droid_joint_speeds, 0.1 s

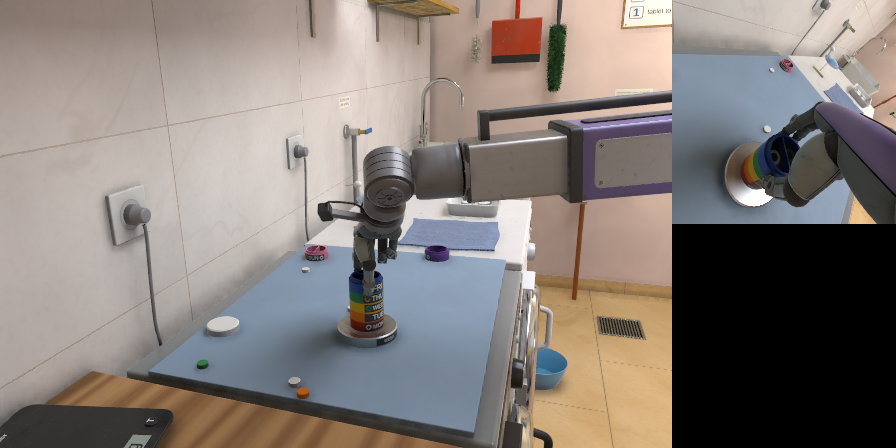R joints -32 86 104 -37 -80 88, 635 236 955, 3 3 -100, 64 -77 0, 48, tips 15 15 122, 25 78 123, 6 78 123, -8 29 64, -17 31 56. Torso joints 699. Base. Camera 162 930 1307, 58 -76 -28, -80 -60 -4

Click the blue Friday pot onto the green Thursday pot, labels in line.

[0.00, 0.06, -0.007, 0.01, -0.04, -0.04, 0.65, 0.000, 0.000, 0.000, 0.000, 0.000, 0.000, 0.000, 0.000, 0.000, 0.000, 0.000, 0.000, 0.000, 0.000, 0.000, 0.001, 0.000, 0.000, 0.00]
